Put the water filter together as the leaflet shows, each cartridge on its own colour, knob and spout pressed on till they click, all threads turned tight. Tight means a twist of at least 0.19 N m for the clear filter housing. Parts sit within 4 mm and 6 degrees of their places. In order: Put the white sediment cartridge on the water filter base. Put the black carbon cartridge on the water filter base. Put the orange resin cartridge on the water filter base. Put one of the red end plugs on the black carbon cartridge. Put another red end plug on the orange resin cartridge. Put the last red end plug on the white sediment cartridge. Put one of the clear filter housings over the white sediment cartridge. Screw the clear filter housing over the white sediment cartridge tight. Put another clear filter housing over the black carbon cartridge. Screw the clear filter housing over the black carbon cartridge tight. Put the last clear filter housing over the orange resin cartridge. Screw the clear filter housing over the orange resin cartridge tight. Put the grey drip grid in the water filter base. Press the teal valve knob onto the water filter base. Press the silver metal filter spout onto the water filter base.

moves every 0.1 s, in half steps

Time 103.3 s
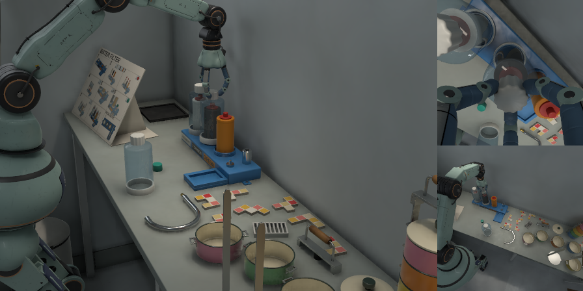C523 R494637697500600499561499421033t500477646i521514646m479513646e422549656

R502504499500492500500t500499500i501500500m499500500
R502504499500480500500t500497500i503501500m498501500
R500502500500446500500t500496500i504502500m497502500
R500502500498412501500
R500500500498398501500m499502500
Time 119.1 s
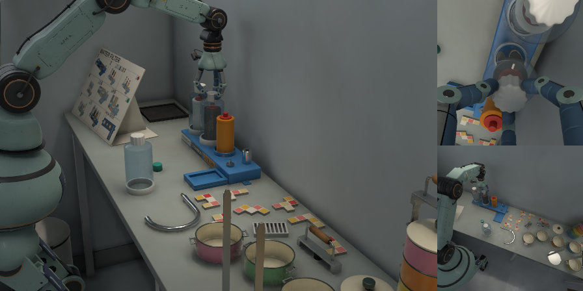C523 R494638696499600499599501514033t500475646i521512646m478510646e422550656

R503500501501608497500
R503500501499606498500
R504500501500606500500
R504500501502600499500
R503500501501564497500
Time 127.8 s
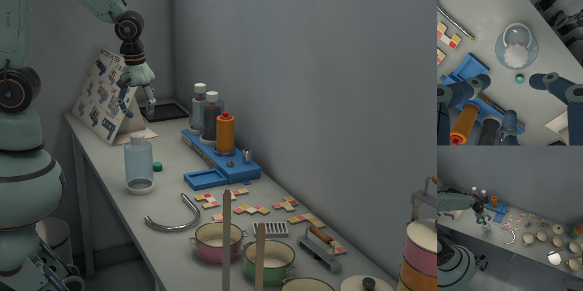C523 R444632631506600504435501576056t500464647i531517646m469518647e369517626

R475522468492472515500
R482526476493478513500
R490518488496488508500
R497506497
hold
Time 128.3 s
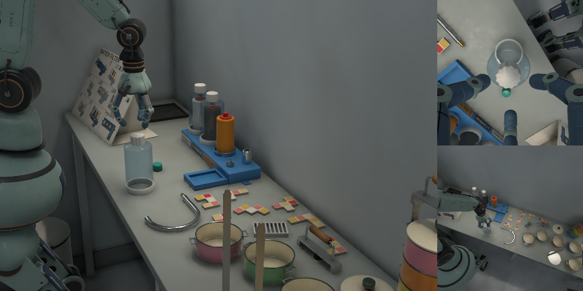C523 R440636626498600501425498566056t500464647i531517646m469518647e374517626

hold
R499528498
R499554496499502498500t500505500i496498500m504497500
R501556497
R500544500t500505500i496498500m504497500
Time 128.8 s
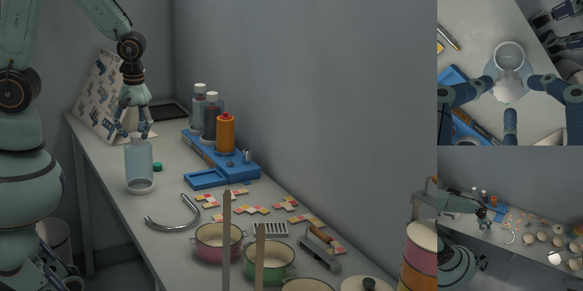C523 R440646626499600500426499567048t500469647i528516646m472516647e380519626

R500526500t500505500i496498500m505497500
R500510500t500505500i496498500m505497500
Rt500501500i496498501m505497500
Rt500499500i496498501m505497500
Ri496498500m505497500
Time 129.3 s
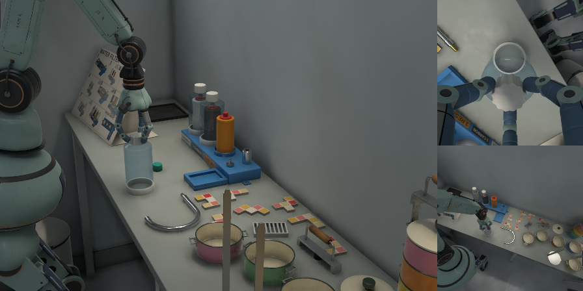C523 R440648626499600500426499567038t500471647i523513647m478512647e383519626

Ri494497500m501500500
R500496500t500506498i494497497m506497497
R500474500t500514495i484491492m516491492
R500452500t500518493i480489489m521488489
R498442501t500516494i481489490
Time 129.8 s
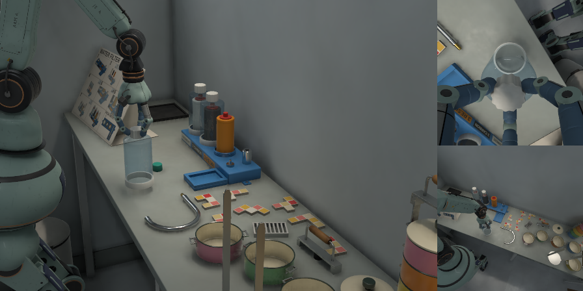C523 R440641626499600500426499567034t500473646i521512646m480511647e379518626

R500444500t500517493i480488489m521488488
R500466500t500519492i478487487m523486486
R500488500t500521491i475486485m525485485
Rt500522490i474485484m526484484
hold
B500499500
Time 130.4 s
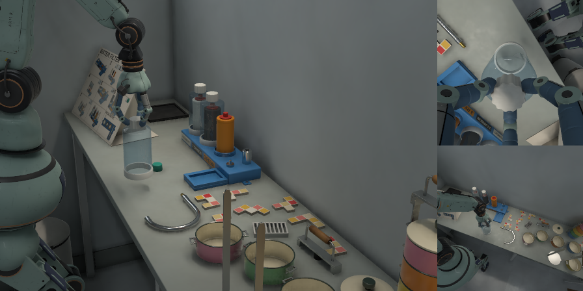C523 R440635626499600500426499567033t500473646i521512646m480511646e373517626

B499494500
B499487500
B499480500
B499476500
B499477500
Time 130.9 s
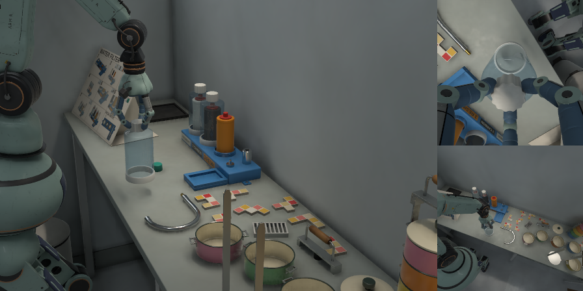C523 R443635618499600500426499567033t500473646i521512646m480511646e376517619

B499483500
hold
hold
hold
hold
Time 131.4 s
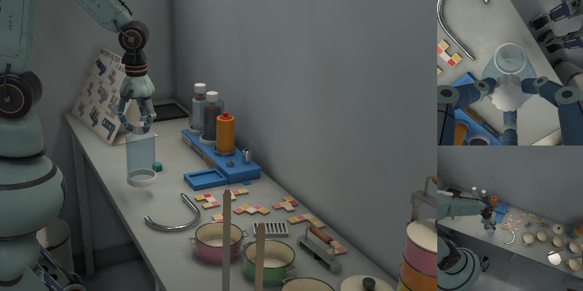C523 R444635615499600500426499567033t500473646i521512646m480511646e377517614

hold
hold
hold
hold
hold
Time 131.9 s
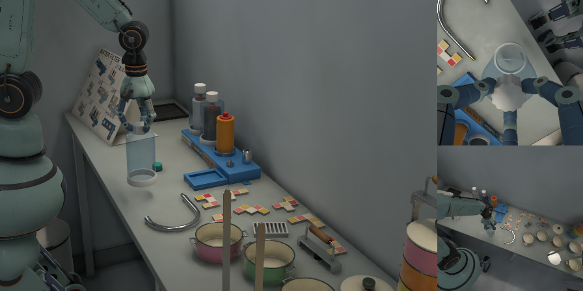C523 R444635615499600500426499567033t500473646i521512646m480511646e377517615

R519476513500494500500
R537454532500486500500
R554442546499480498500
R562440552500476500500
R567438559500474500500
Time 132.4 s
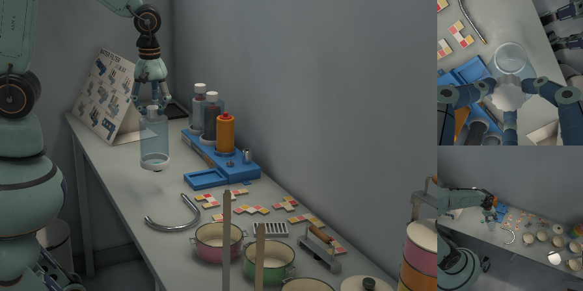C523 R455624623500600500417500556033t500473646i521512646m480511646e380518615

R570442562500474500500
R568448562500474500500
R570448562500474500500
R570448564502474499500i474486485m525483484
R570452564502474499500
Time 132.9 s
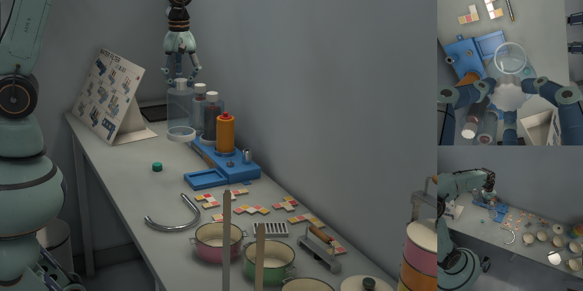C523 R474609641499600500406499534033t500473646i520512646m480511646e393522620

R569454566502472499500
R568454571502470499500
R568456571499472498500
R569460573499472498500
R572472574502468499500
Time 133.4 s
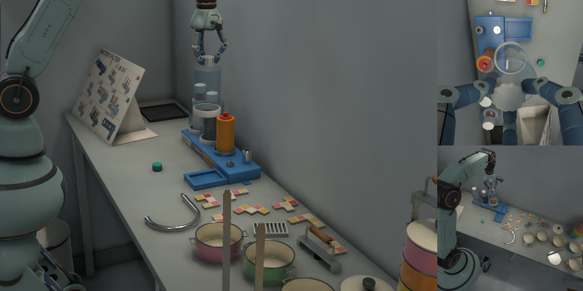C523 R493597660499600499400499507033t500473646i520512646m480511646e412532629

R570486570502468499500
R555506554500474500500
R535520537500480500500
R516514518502490499500
R504504505
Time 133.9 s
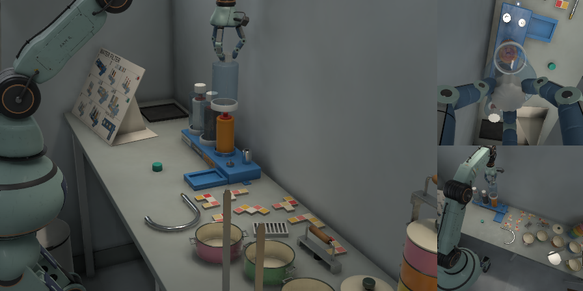C523 R505598673498600499401498485033t500473646i520512646m480511646e427547638

R500500500502500499500
R500498500
Ri475485485
R499502498
R499524498499500498500
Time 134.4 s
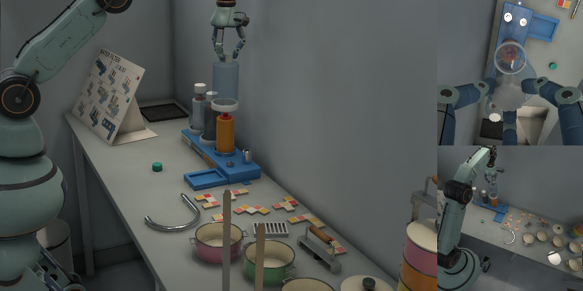C523 R505599673498600500401498485033t500473646i520512646m480511646e427547638

R499550498501500496500
R499566498
R499572498
R500576500
R500574500
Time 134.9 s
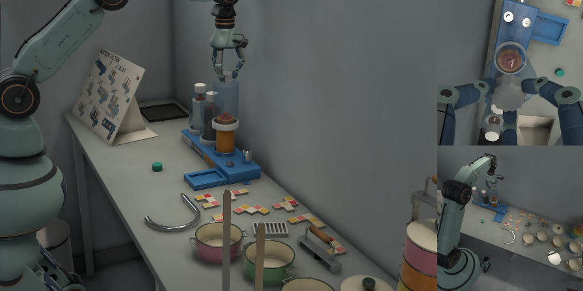C523 R505616673500600500401500485033t500473646i520512646m480511646e425545637

R500574500
R500570500
R500554500
R500542500
R500528500
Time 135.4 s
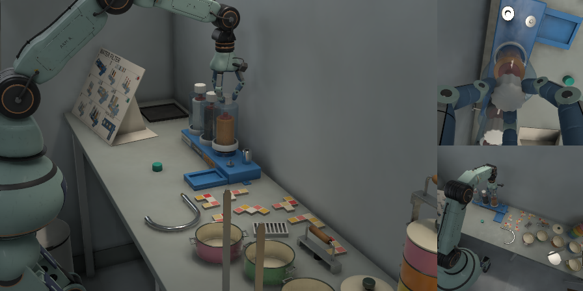C523 R505634673500600500401500485033t500473646i520512646m480511646e428548638

R500520500500508500500
R500512500502544499500
R501504502502582499500
R503502501502600499500
R503502501500602500500
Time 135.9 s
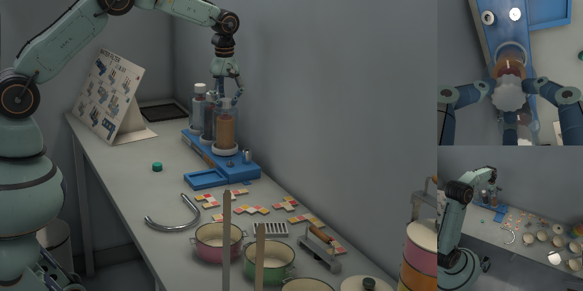C523 R505636673501600501407500536033t500473646i521512646m480512646e428549638

R502502499503604501500
R504502499503604501500
R504502499502602499500
R504502499502602499500
R504502499503604501500
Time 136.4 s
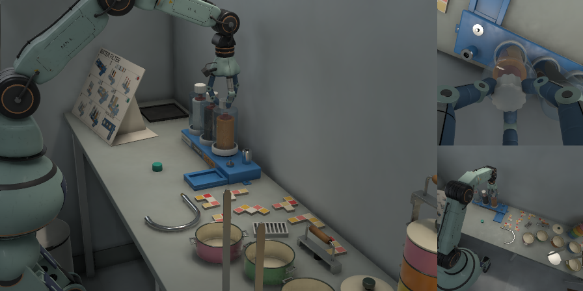C523 R505636673501600500478500597033t500474646i521512646m480512646e428549639

R503502497503602501500
R503502497502606499500
R503502497502606499500
R501502497502604499500
R501502497502604499500
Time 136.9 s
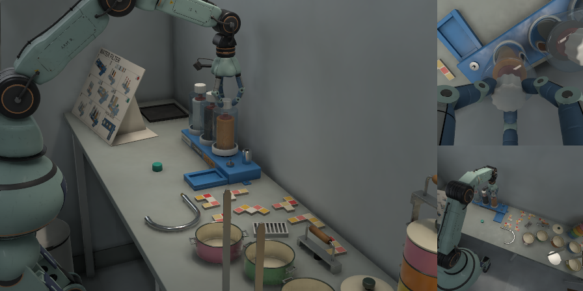C523 R506637673501600500568499573033t500474646i521512646m480512646e429549639

R501502496503604501500
R501502496503602501500
R501502496502604499500
R499502496502606499500
R499502498502604499500
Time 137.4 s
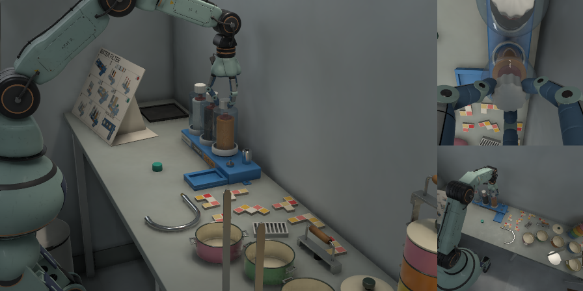C523 R506637672500600500599500485033t500474646i521512646m481512646e429549638

R499502498502604499500m525481483
R499502498502604499500
R499502498502596499500
R499502498500560500500
R499502498500522500500
